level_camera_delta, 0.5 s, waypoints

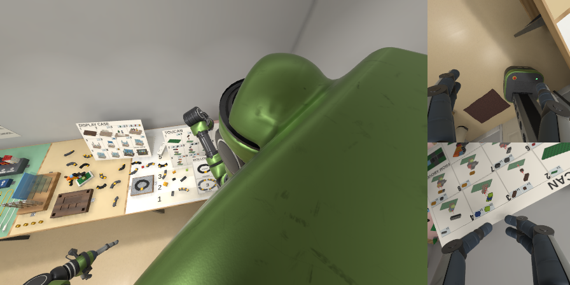R -64 704 540, -19 84 51, -95 -28 11, 21, tips 0 -20 145, 12 19 146, -12 19 146. L -536 874 -124, 0 100 0, 58 0 81, 126, tips 0 75 145, 12 -74 147, -12 -74 147. Base. Head -57 59. Camera 1006, 0 86 51, 100 0 0

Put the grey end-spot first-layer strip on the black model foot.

R500500500500500500501t500500500i500500500m500500500 L500500500 B484477334
